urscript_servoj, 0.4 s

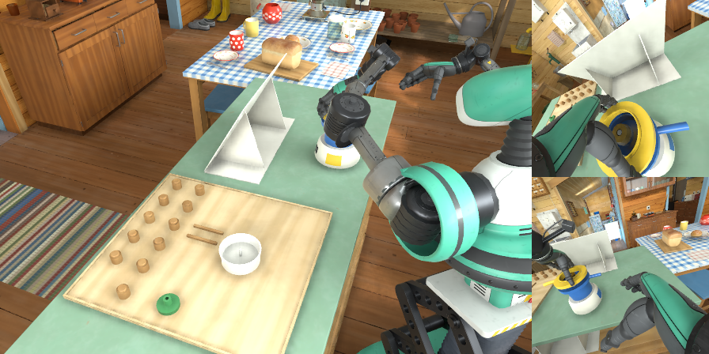R joints 76 40 -30 67 -78 80 -172, 637 -200 201, -28 71 -65, 92 39 4, 96, tips 15 -12 123, 21 106 124, 4 106 125, -13 107 122, -28 104 102. L joints 116 9 -94 62 68 -110 115, 641 81 175, 5 -2 -100, -36 -93 0, 96, tips 15 25 117, 21 -114 119, 4 -115 120, -12 -112 119, -28 -107 100. Torso joints 166. Base. Camera -385 715 858, 73 -27 -63, -35 -94 0
servoj([1.3185, 0.7045, -0.5320, 1.1680, -1.3664, 1.3999, -3.0078]) # right
rq_move(0) # right
set_thumb([0.015, -0.012, 0.123]) # right
set_index([0.021, 0.106, 0.124]) # right
set_middle([0.004, 0.106, 0.125]) # right
set_ring([-0.013, 0.107, 0.122]) # right
set_little([-0.028, 0.104, 0.102]) # right
servoj([2.0263, 0.1568, -1.6407, 1.0862, 1.1863, -1.9179, 2.0138]) # left
rq_move(0) # left
set_thumb([0.015, 0.025, 0.117]) # left
set_index([0.021, -0.114, 0.119]) # left
set_middle([0.004, -0.115, 0.120]) # left
set_ring([-0.012, -0.112, 0.119]) # left
set_little([-0.028, -0.107, 0.100]) # left
set_torso([0.166])
set_base([0.000, 0.000, 0.0000])

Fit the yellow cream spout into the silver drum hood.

servoj([1.3189, 0.7044, -0.5321, 1.1671, -1.3662, 1.4004, -3.0082]) # right
servoj([2.0212, 0.1445, -1.6409, 1.0664, 1.1895, -1.9210, 2.0024]) # left
set_thumb([0.011, 0.009, 0.122]) # left
set_index([0.021, -0.098, 0.124]) # left
set_middle([0.004, -0.105, 0.123]) # left
set_ring([-0.011, -0.107, 0.121]) # left
set_base([0.000, 0.000, 0.0001])
